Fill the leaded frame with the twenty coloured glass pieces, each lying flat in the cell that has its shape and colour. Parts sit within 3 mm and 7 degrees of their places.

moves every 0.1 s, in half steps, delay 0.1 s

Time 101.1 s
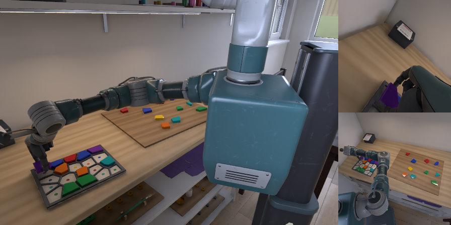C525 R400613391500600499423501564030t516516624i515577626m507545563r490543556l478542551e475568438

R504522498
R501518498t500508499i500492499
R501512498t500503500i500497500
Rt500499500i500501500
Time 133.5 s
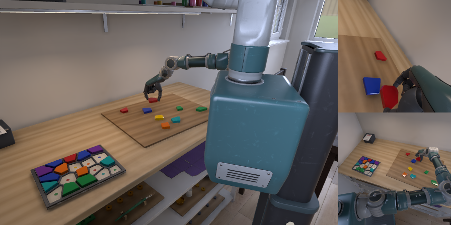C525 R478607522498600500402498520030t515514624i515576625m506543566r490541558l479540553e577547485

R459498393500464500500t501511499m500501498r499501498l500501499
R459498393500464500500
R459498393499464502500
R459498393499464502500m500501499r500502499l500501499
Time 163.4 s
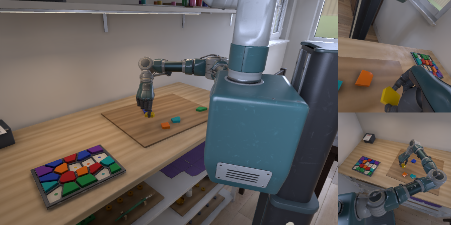C525 R478607476500600499499499400019t515522625i515566626m506545563r490543556l478542551e554556489

R435500404500532503500
R436500402500532503500
R436500402502532501500
R435500404502532501500
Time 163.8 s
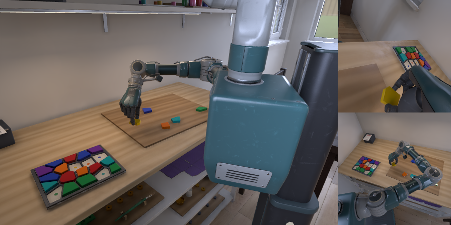C525 R464607456500600499476499403019t515522625i515566626m506545563r490543555l478542551e547559488

R435498404500532503500e447512492
R435498404499532502500e441508490
R435500404500534503500e432506485
R436502402502532501500
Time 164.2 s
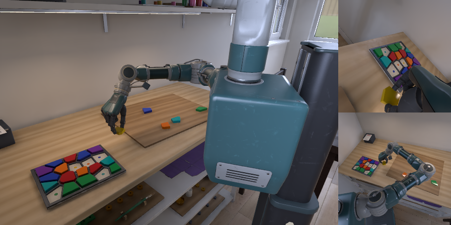C525 R450607436501600499454499411019t515522625i515566626m506545563r490543555l478542551e535561487

R436500402502532501500
R435502404500532503500
R435508404500532503500
R439514410502530501500
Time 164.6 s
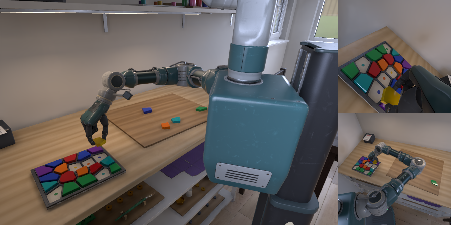C525 R436607416501600500434500425019t515522625i515566626m506545563r490543555l478542551e518563481

R449520421502528501500e431510458
R462522440502522501500e449510465
R475522461500516503500e466510475
R487518478
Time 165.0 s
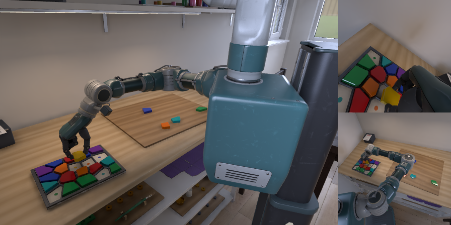C525 R425611400501600500421501439019t515522625i515566626m506545563r490543555l478542551e503565472

R495508491502504501500
R500502497
hold
hold
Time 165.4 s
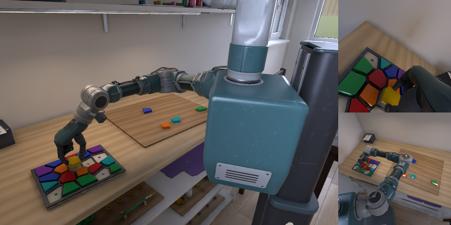C525 R423613397500600500418500442019t515522625i515566626m506545563r490543555l478542551e500566470

hold
R503506500495500506500
R503514503491500514500
R505516504489500517500
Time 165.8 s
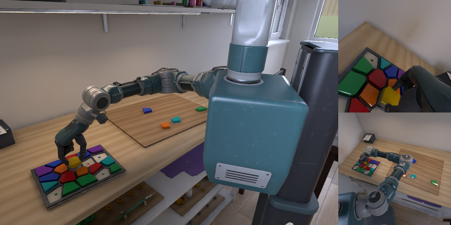C525 R423614398497600498418497442019t515522625i515566626m506545563r490543555l478542551e502567471

R507514501490500515500t500510498i501491498
Rt500503500i500497500
R503504497497500503500t500499500i500501500
Rt500498500i500501500
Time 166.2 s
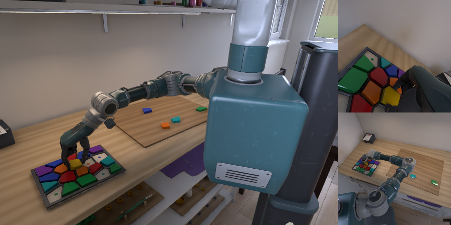C525 R424617398489599492419487443020t515521625i515567626m506545563r490543555l478542551e507571474

R501500498t500501500i500499500
R501496498t500501500i500499500
R501492498t500498500i500503500
Rt501492500i501511499m500499504r500498504l500499503
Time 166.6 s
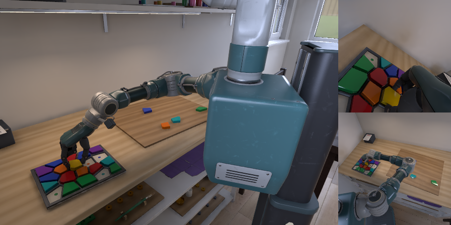C525 R424617398489599492419486443022t515520625i514568626m506545563r490543555l478542551e507571474

hold
Rt500497499i500506499m500498507r500498507l501498506
Rt500502500m500499507r500500504l500499504
R501496498t500504500m500500506r500500503l500500502
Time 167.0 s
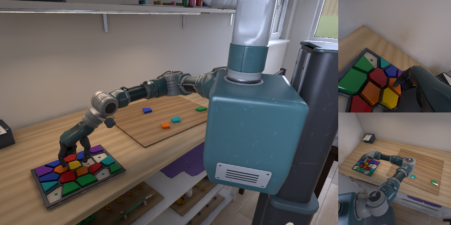C525 R424616398489599492419486443032t515514624i515578625m506543568r490541561l478540555e507571474

R503478500i500499500m500500504r500500502l500500502
R509458505500502500500t500499500i500501500r500500502
R531454526501506498500r500500502
R554466551501508498500m500500501r500500502l501500502
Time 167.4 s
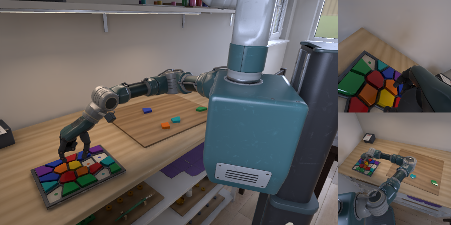C525 R425610399489599492418486444029t515516625i515577625m506543574r490541564l478539558e508569475

R571480567500510497500
R578490573501512496500r500499501
R582496574502512494500r500499501
R582498574502510494500
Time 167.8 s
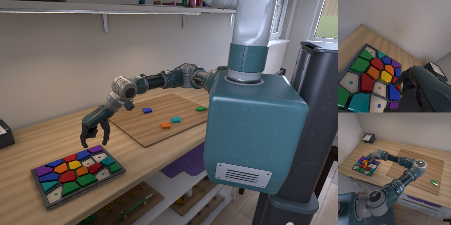C525 R440607414490599494414488451031t515515625i515578625m506543574r490541566l479539559e524564483

R581498575501510496500
R581498575501512496500
R581498575503512497500
R581500575503510497500
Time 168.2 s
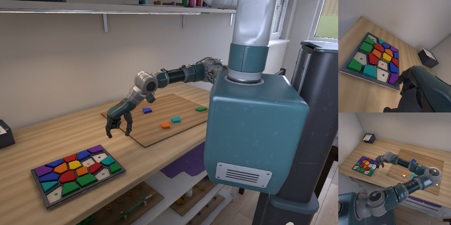C525 R457607431492600495410491458031t515515625i515578625m506543574r490540566l479539560e548558488

R581500575502510494500
R581498575502512494500
R581498575501512496500e608458470
R582500574501512496500e605464462
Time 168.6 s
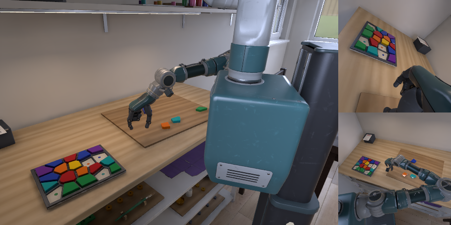C525 R474607448495600497406494466031t515515625i515578625m506543574r490540566l479539560e572549486

R581504575503512497500
R579508574504510495500
R571512565502510494500
R559516554501508496500
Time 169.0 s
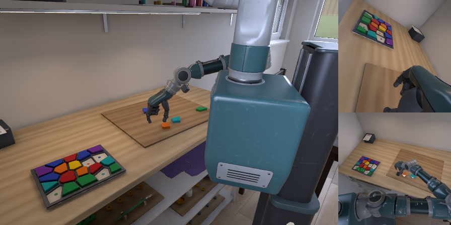C525 R491608464497600499404497473031t515515625i515578625m506543574r490540566l479539560e593541477

R543518539501506498500
R526516525501504498500
R512510510
hold
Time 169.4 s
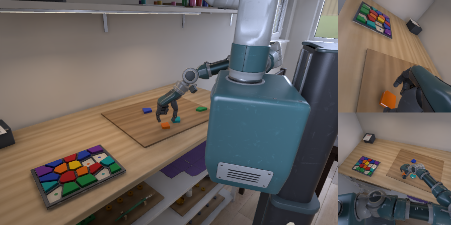C525 R499611471498600499403498477031t515515625i515578625m506543574r490540566l479539560e600538472

hold
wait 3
R497500497
hold
hold
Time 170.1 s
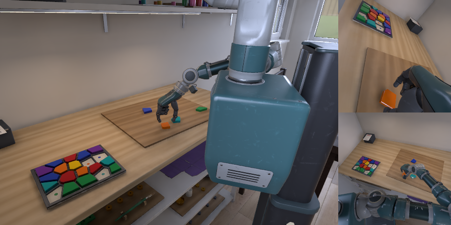C525 R499612472498600499403498477031t515515625i515578625m506543574r490540566l479539560e600538472

hold
R493512505
R491526511499502502500t500503500i500497501
R492532509t500505500i500495501
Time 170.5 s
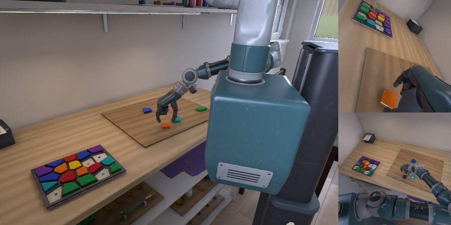C525 R499612472498600499403498477031t515515625i515578625m506543574r490540566l479539560e599539473

R499528502500500500500t500506500i500495500
R500516497t500505500i500493500
R498506496t500505500i500493500
Rt500505500i500494500
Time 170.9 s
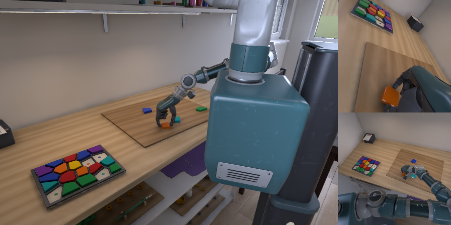C525 R498618474498600499403498478023t515520625i515573626m506543574r490540566l479539560e597539474

R500500497t500500499i500493500
Rt500504499i501494499r500500499
Rt500509498i501490497m500500497r500500497l500500498
R501496498t501513498i502490497
R500478497m500500497r500500497l501500497
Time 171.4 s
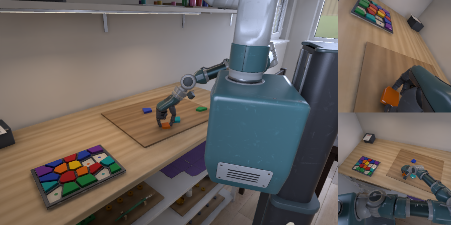C525 R498618473498600499403498478020t515520624i515568626m506543574r490540565l479539559e597539474

R495458493t501513498i501490498m500500497r500500497
R480448478500496500500t501512498m500500497r500500497l501501498
R461452457500490500500m500500497r500500497l500500498e480514515
R442468438500488500500e457524529
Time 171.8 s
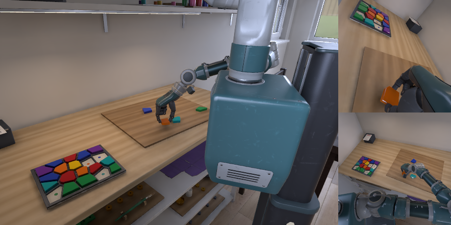C525 R496611472498600499403498477019t515522624i515568626m507543570r490540562l479540556e598539474

R431482427500486500500i502488497m500500497r500500497l500500498
R426492423500486500500
R428498421500486500500
R428498421500486500500t501511498m500500497r500501498l500501498
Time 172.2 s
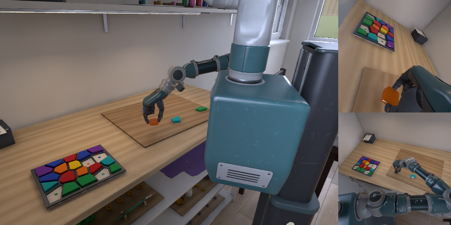C525 R483607458499600499406498467019t515522625i515568626m507543566r490540559l479540554e585544481

R426498420502486501500
R428500421502486501500
R429500420500486500500i501489497m500501499r499501499l500501499
R430498421500486500500
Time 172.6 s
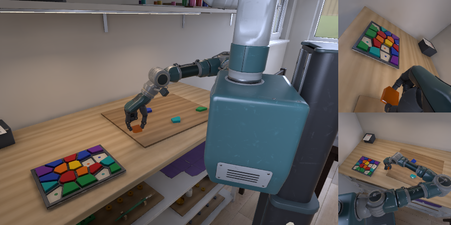C525 R467607442499600499410499457019t515522625i515568626m507543564r490541557l478541552e563553488

R430498421502486501500
R429500423502488501500r500502499e388524487
R428502421502488501500
R430506421500486500500
